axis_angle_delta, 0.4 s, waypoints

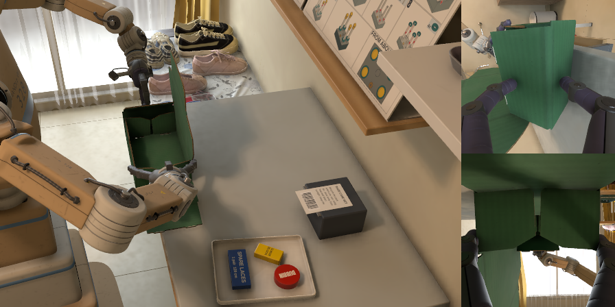R 388 -121 910, 9 90 -42, -99 13 6, 126, tips 0 -79 144, 0 78 144. L 412 114 925, -7 -92 -39, 6 38 -92, 54, tips 0 36 146, 0 -35 146. Base. Camera 137 -1188 1873, 29 71 -65, 93 -36 2

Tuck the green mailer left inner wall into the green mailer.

right position: 0.0 -0.1 -0.3; rotation: -0.37 0.80 -0.48 0.5; gripper: 12.5; thumb: 0.0 1.5 0.5; index: 0.0 -2.8 0.8
left position: -0.6 -4.1 1.1; rotation: 0.96 -0.28 0.06 24.2; gripper: 4.1; thumb: 0.0 -0.1 0.0; index: 0.0 0.2 0.0
base: 0.0 0.0 0.0
